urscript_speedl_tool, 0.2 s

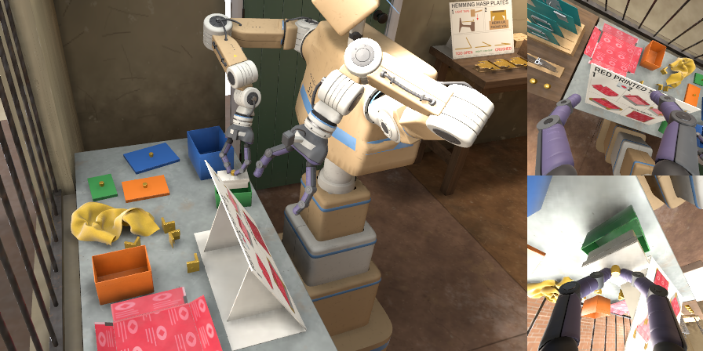R -56 898 1242, -16 90 -40, 91 -2 -41, 9, tips 0 -12 145, 0 13 146. L 59 614 789, -45 88 -16, -66 -20 73, 105, tips 0 61 146, 0 -60 147. Base. Camera 1018, 3 59 81, 100 -5 0

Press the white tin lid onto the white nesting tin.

speedl(in_tool([0.075, -0.009, 0.158, 0.01, -0.02, 0.02]), a=5) # right
rq_move(255) # right
set_thumb([0.000, 0.000, 0.000]) # right
set_index([0.000, 0.000, 0.000]) # right
speedl(in_tool([0.001, 0.003, 0.001, 0.00, 0.00, 0.00]), a=5) # left
rq_move(74) # left
set_thumb([0.000, -0.016, 0.004]) # left
set_index([0.000, 0.028, 0.003]) # left
set_base([0.000, 0.000, 0.00])
